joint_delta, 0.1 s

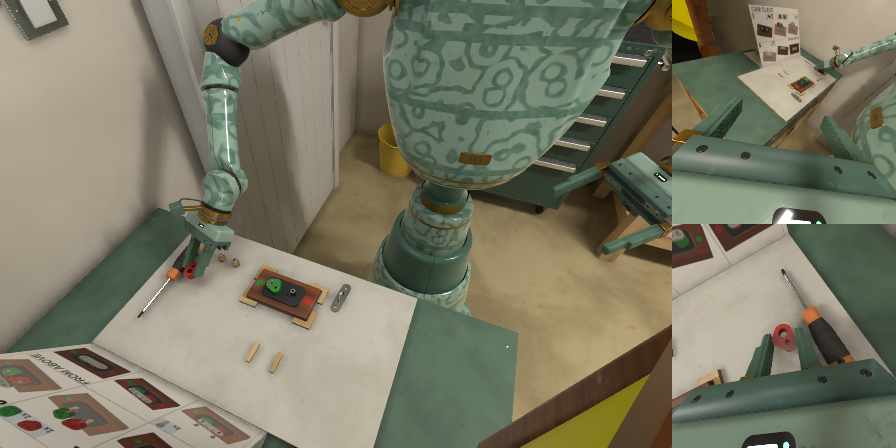R joints -18 67 -26 88 -3 -33 -68, 332 -578 55, 60 -33 -73, -50 -86 -2, 31. L joints -19 46 -1 138 101 -58 152, 302 143 306, 34 -86 -39, -92 -38 5, 110. Torso joints 455. Base. Camera 725 -185 709, -65 -11 -75, -15 99 -1

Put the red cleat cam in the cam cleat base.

R469548532553624503580469
